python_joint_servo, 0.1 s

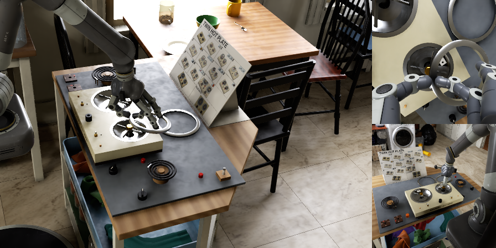R joints 26 11 19 125 -14 42 21, 508 -60 993, 15 1 -99, 78 -61 11, 5, tips 0 -16 157, 30 95 176, 0 12 161, -30 95 176. Torso joints 764. Base. Camera -41 -1405 2050, 40 70 -59, 89 -45 8
arm.servo_j([0.457, 0.199, 0.328, 2.184, -0.246, 0.728, 0.373])
arm.gripper.move(0.005)
arm.move_thumb(0.000, -0.016, 0.157)
arm.move_index(0.030, 0.095, 0.176)
arm.move_middle(0.000, 0.012, 0.161)
arm.move_ring(-0.030, 0.095, 0.176)
torso.move(0.764)
base.move(0.000, 0.000, 0.000)

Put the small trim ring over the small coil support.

arm.servo_j([0.489, 0.124, 0.362, 2.310, -0.136, 0.660, 0.262])
arm.gripper.move(0.000)
arm.move_thumb(0.000, 0.001, 0.146)
arm.move_index(0.030, 0.094, 0.177)
arm.move_middle(0.000, -0.018, 0.138)
